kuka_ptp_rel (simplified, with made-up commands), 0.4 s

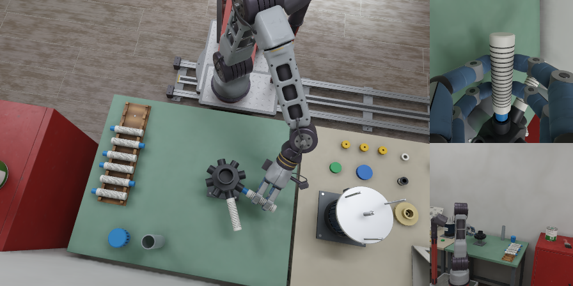R joints -34 7 118 -61 44 97, 825 168 845, 68 -28 -68, 64 -23 73, 17, tips 18 -15 146, 18 18 145, -18 17 145, -18 -16 145. Torso joints 99. Base. Camera 963 46 1804, -30 -5 -95, -17 99 0

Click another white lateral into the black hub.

PTP_REL {A1 0.79, A2 -0.95, A3 1.27, A4 -0.41, A5 -0.72, A6 -0.05}
GRIP(2.3)
